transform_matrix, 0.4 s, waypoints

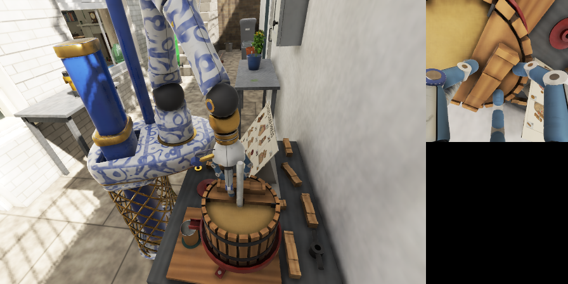R 211 -302 276, 6 -6 -100, 32 95 -4, 53, tips 0 -38 147, 27 18 146, -27 18 146. Base. Camera 117 -675 701, 10 80 -58, 98 -18 -8
matrix: -0.947 0.316 0.057 0.211 0.312 0.948 -0.065 -0.302 -0.074 -0.043 -0.996 0.276; gripper: 0.053; thumb: 0.000 -0.038 0.147; index: 0.027 0.018 0.146; middle: -0.027 0.018 0.146
base: 0.000 0.000 0.000

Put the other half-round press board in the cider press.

matrix: -0.936 0.348 0.052 0.216 0.345 0.937 -0.058 -0.284 -0.069 -0.037 -0.997 0.320; gripper: 0.057; thumb: 0.000 -0.037 0.147; index: 0.032 0.018 0.147; middle: -0.031 0.019 0.147
